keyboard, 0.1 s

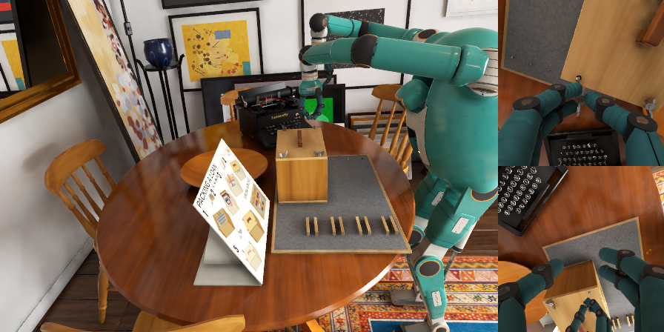R 259 400 1548, 0 100 1, 93 0 -35, 40, tips 0 -29 145, 12 28 146, -12 28 147. L 206 490 1389, 4 100 4, -98 5 -20, 4, tips 0 13 145, 12 -6 146, -12 -10 147. Base. Camera 736, -4 44 89, 100 9 0

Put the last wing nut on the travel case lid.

L> d1 f4 s1 x4
